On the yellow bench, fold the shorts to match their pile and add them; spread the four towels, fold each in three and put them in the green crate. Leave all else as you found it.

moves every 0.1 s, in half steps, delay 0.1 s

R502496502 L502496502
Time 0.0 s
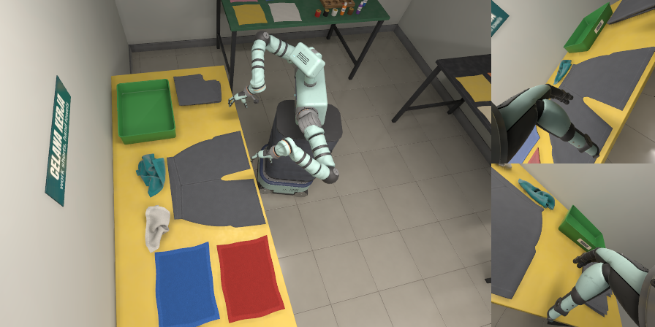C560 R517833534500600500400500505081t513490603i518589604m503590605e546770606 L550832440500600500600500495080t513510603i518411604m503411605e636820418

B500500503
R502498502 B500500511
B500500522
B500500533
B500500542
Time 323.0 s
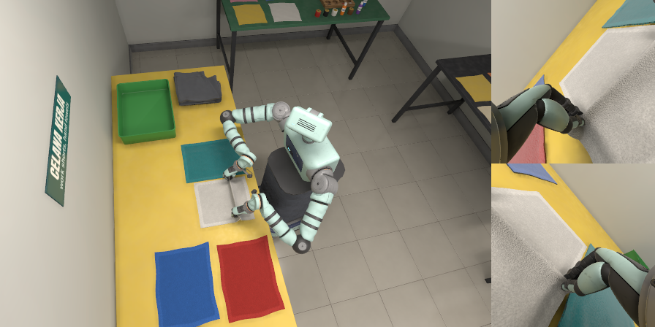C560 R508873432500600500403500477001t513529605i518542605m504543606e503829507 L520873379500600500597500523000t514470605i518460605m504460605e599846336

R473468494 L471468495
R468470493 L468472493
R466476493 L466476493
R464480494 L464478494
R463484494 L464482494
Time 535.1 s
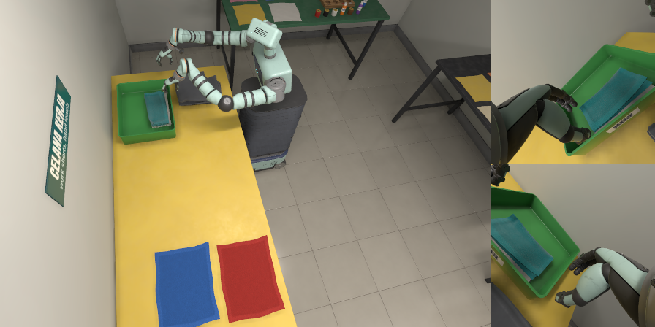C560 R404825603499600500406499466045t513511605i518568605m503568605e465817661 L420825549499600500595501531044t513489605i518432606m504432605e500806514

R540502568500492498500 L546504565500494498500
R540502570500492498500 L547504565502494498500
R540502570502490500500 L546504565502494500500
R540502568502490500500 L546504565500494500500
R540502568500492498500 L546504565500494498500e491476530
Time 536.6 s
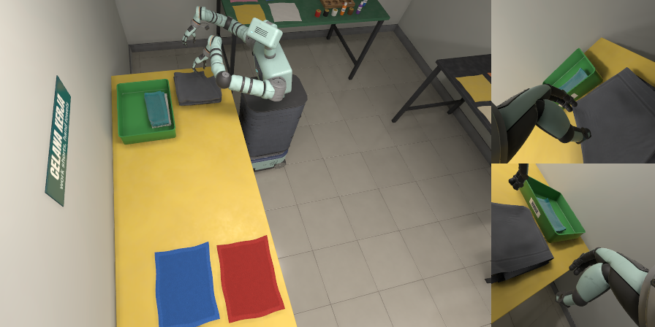C560 R435830661499600500418499443045t513511605i518568605m503568605e496827716 L456832605499600500588501547044t513489605i518432606m504432605e496792542

R540502568500490500500e551520526 L545504563500494500500e518458568
R537500561500492498500e544520519 L542504554500496500500
R528500544502494498500 L531502541502496500500
R515500526 L518500523e502510526
hold
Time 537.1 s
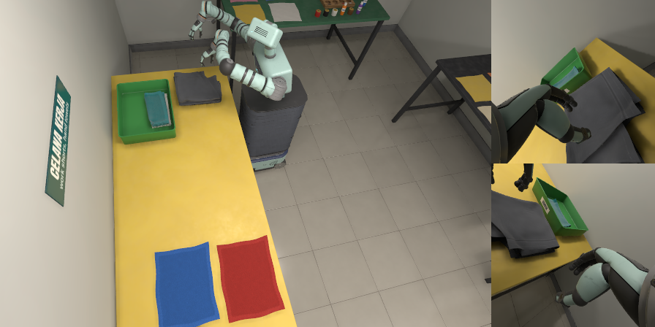C560 R444831677499600500422499437045t513511605i518568605m503568605e509832723 L465834620499600500586501552044t513489605i518432606m504432605e499784558

R502496500500500500500
hold
hold
hold
hold
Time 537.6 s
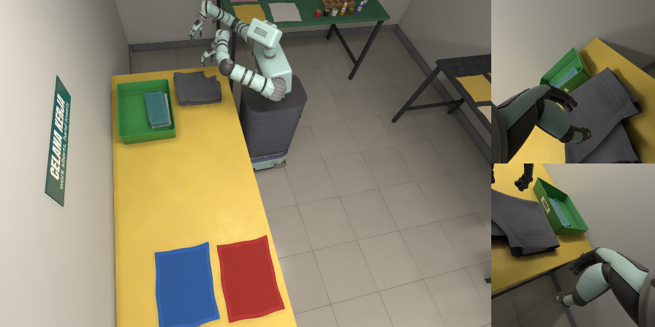C560 R444831678499600500423499437045t513511605i518568605m503568605e510832723 L466834621499600500586501552044t513489605i518432606m504432605e499785559

hold
hold
hold
L504496497
B500503502
B501510508
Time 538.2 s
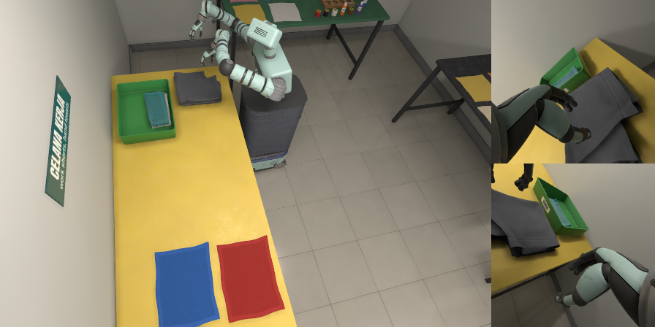C560 R444831678499600500423499437045t513511605i518568605m503568605e510832723 L466834620499600500586501552044t513489605i518432606m504432605e499785559

B502519515
B503528522
B504537530
B504545536
B504552541
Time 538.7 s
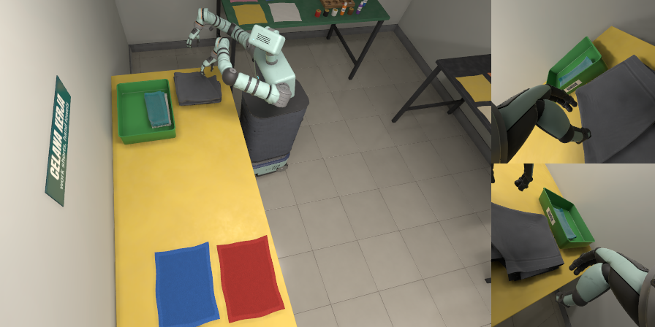C560 R441832652499600500428499431045t513511605i518568605m503568605e504832706 L467834596499600500581501559044t513489605i518432606m504432605e504785540

B505557546
B505562549
R504496497 B505565551
B505566553
B504566554
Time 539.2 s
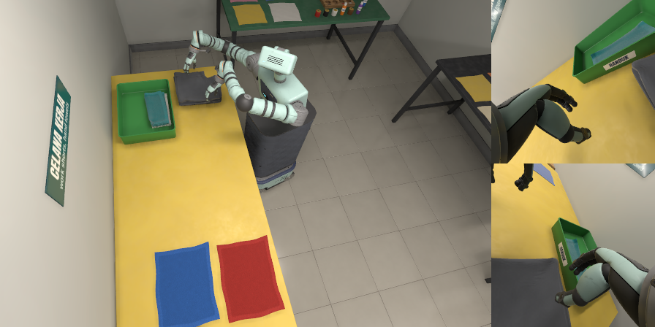C560 R442831592499600500442499418045t513511605i518568605m503568605e495832659 L479834543499600500569500573044t513489605i518432606m504432605e525785497

B504565552
B505563550
B505559547
B504553542
B504546537
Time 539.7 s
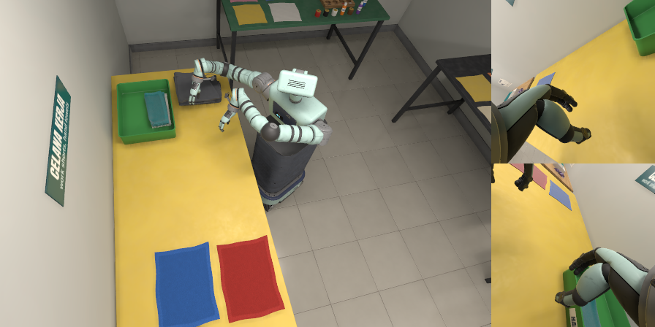C560 R456831532499600500459500409045t513511605i518568605m503568605e494832608 L501834491499600500554500584044t513489605i518432606m504432605e556785455

B504538531
B503531525
B502522517
B501512510
B501505505
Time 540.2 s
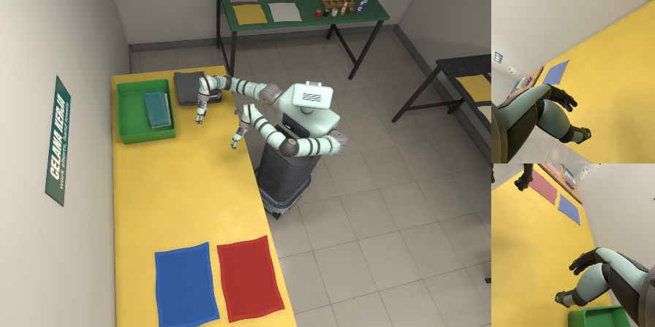C560 R467831503499600500468500405045t513511605i518568605m503568605e499832579 L517834467499600500545500589044t513489605i518432606m504432605e576785434

B506504506
B514508513
B522515522
B529521530
B536526536
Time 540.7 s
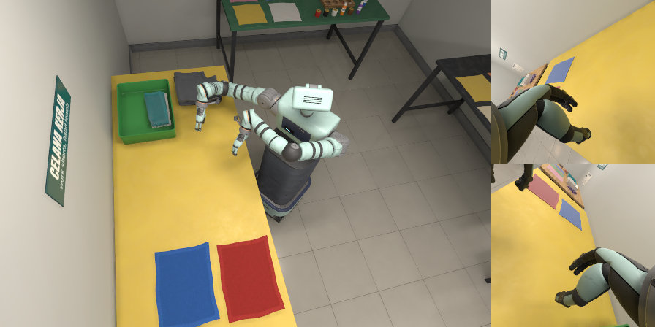C560 R466832487500600499474499404045t513511605i518568605m503568605e495832565 L517834453500600499540501592044t513489605i518432606m504432605e580785424

B542531542
B545534547
B548537551
B551539554
B553540555
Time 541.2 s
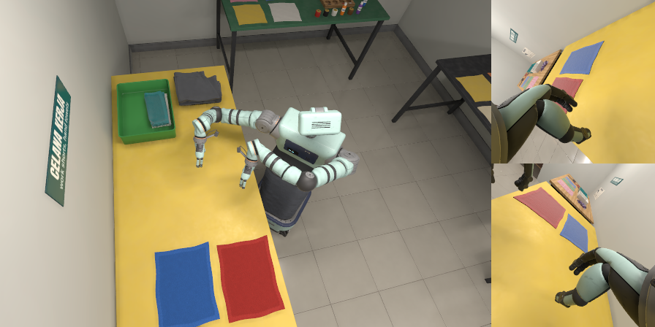C560 R472832429500600499491499400045t513511605i518568605m503568605e487832514 L529834405500600499523501597044t513489605i518432606m504432605e594785389

B553540555
B551539553
B548537551
B545534547
B541530542
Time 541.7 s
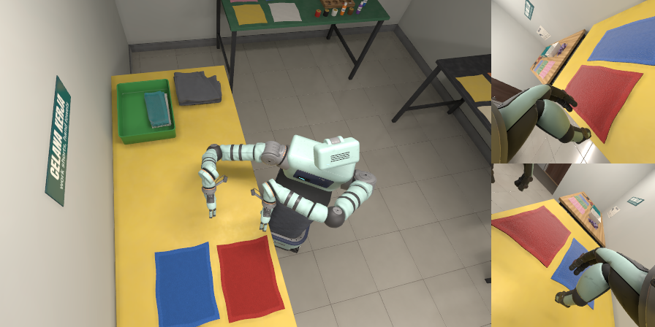C560 R492831365500600499512500401045t513511605i518568605m503568605e488832451 L552834352500600500502500600044t513489605i518432606m504432605e619785351

B535525536
B528521529
B521516522
B514510514
B506504506
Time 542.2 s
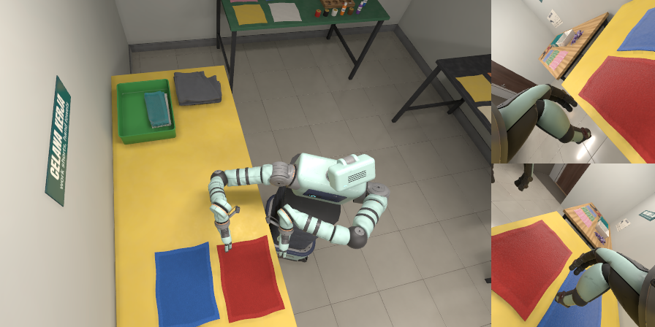C560 R509831331500600500523500403045t513511605i518568605m503568605e496832413 L570834325500600500491500600044t513489605i518432606m504432605e638785331

hold
hold
hold
hold
hold
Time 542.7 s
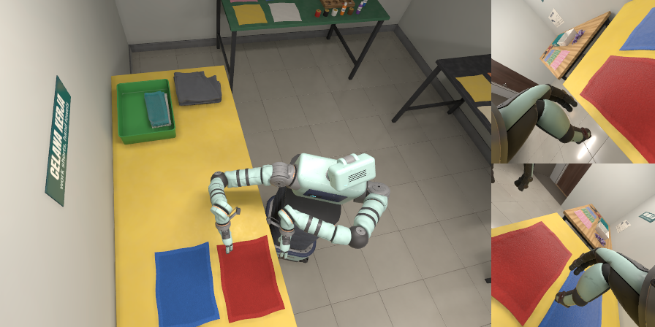C560 R509831330500600499524499403045t513511605i518568605m503568605e497832409 L570834325500600499490501600044t513489605i518432606m504432605e640785329

hold
hold
hold
hold
hold
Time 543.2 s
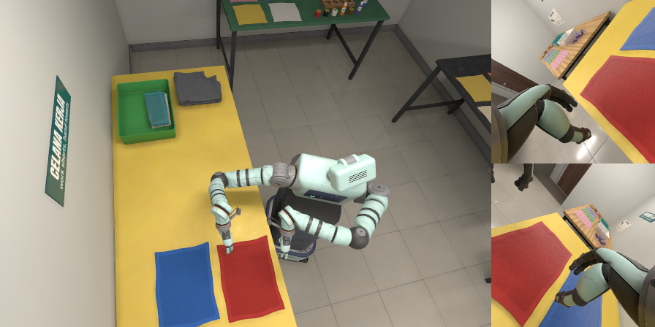C560 R509831330500600499524499403045t513511605i518568605m503568605e497832409 L570834325500600499490501600044t513489605i518432606m504432605e640785329

B502492499
B506480498
B509472497
B508474497
B504485499
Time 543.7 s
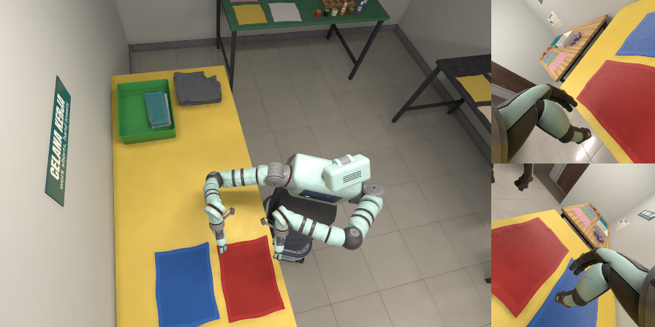C560 R500831329500600499523499403045t513511605i518568605m503568605e489832409 L561834324500600499491501600044t513489605i518432606m504432605e632785328

hold
hold
hold
hold
hold
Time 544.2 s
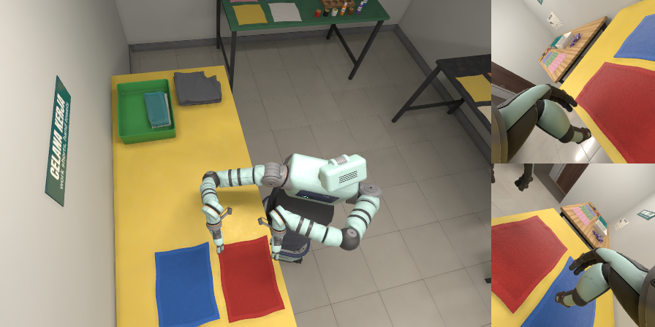C560 R499830330499600499523499403045t513511605i518568605m503568605e485832409 L560834324499600499491501600044t513489605i518432606m504432605e629785327

hold
hold
hold
hold
R507508495 L504508501
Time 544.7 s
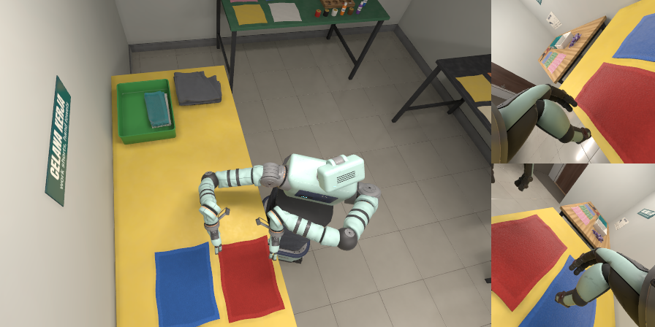C560 R497831329500600499523499403045t513511605i518568605m503568605e485832409 L558834324500600499491501600044t513489605i518432606m504432605e628785327

R510526486 L504522501500498500500e496506501
R516540477 L506536501500496500500e494502503
R524548472 L510544500500494500500
R525552469 L514546500500494500500
R525552469e522546474 L514548500500494500500
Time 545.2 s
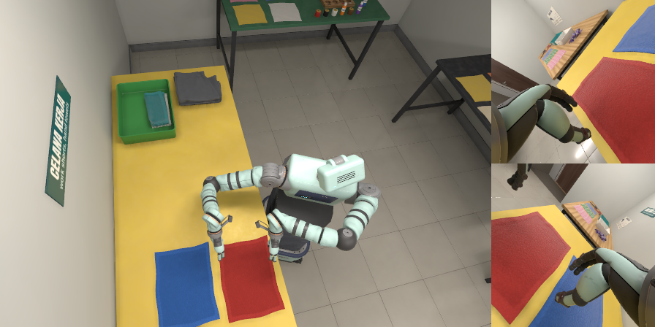C560 R501842323500600499523500403045t513511605i518568605m503568605e487838406 L560844324500600499488501599044t513489605i518432606m504432605e628786327

R526552471500502500500e526548473 L512550500500494500500
R524554472e527546477 L510550500500492500500
R520558474e527546481 L509552503502492500500
R516560477e530548485 L508554501502492500500
R513560482e533546490 L506558501500494500500
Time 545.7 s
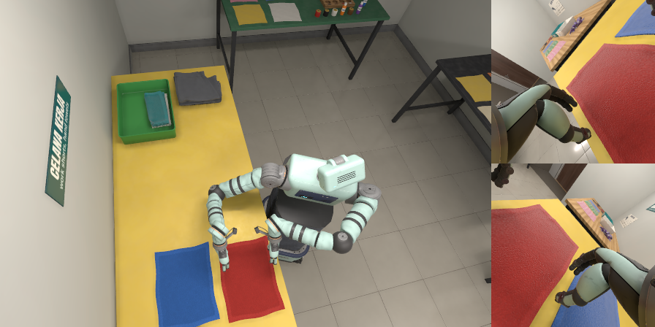C560 R507859315500600500522500402045t513511605i518568605m503568605e494851400 L562859324500600500481500598044t513489605i518432606m504432605e627794326

R508562488e534544496 L504560501500496502500
R505564491e535542500 L502562502
R505562493e533540501 L503562504e494562503
R504548497e527530502 L502548502498500500500e498554502
R502532500 L502536502
